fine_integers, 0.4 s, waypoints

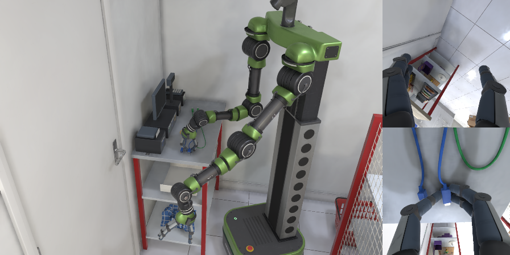R 472 -187 876, -1 1 -100, -94 35 1, 12, tips 0 -15 145, 12 14 146, -12 15 146. L 688 443 854, 45 16 -88, -89 4 -45, 126, tips 0 75 145, 12 -74 147, -12 -74 147. Base. Camera 883 1519 2116, -20 -83 -53, -97 24 0
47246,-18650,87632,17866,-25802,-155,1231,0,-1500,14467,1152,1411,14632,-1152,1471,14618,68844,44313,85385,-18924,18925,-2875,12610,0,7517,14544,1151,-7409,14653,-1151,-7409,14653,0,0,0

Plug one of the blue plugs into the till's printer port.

47198,-18844,88632,17187,-26220,-234,0,0,2385,11708,1152,-1844,12678,-1151,-1945,12661,68785,44285,85402,-18910,18912,-2877,12610,0,7517,14544,1152,-7409,14653,-1151,-7409,14653,4,-2,9
